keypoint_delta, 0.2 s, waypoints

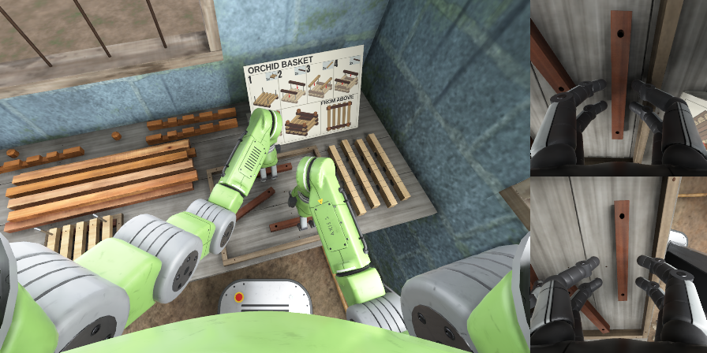R 114 738 262, 0 100 0, 25 0 -97, 52, tips 18 -34 146, 18 34 147, -18 34 147, -18 -34 147. L 0 778 437, 0 100 -1, -26 1 97, 34, tips 18 25 147, 18 -25 146, -18 -25 146, -18 25 146. Base. Head 0 62. Camera 1600, 0 88 47, 100 0 0

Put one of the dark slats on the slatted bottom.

R501500501501499495498499504t500501500i500499500m500499500r500501500 L500506500501500496497501505t500500500i500500501m500500501r500500501 B500500500 E500495
